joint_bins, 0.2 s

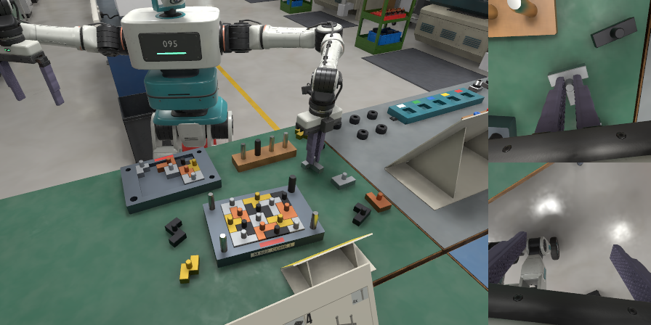R joints 126 73 -95 109 -69 114 -125, 360 -370 218, 0 0 -100, -26 -97 1, 128. L joints 107 71 -109 90 95 -87 -134, 455 457 39, -1 0 -100, -47 89 0, 13. Torso joints 313. Base. Camera 1211 238 638, -78 0 -63, 2 100 -2

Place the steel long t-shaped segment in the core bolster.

128 128 128 128 128 128 128 255 131 120 133 134 131 122 174 0 128 128 128 128
